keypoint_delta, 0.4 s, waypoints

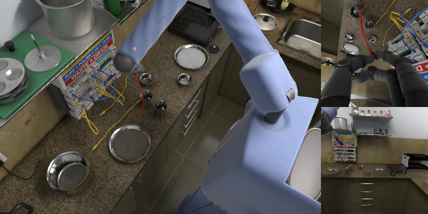R -137 1057 928, 4 83 56, -100 2 5, 0, tips 0 -11 169, 15 9 175, -15 -25 119. Base. Camera 1502, 0 83 55, 100 0 0

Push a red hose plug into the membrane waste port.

R501467447515492508516497504t500515491i500480490m500500500
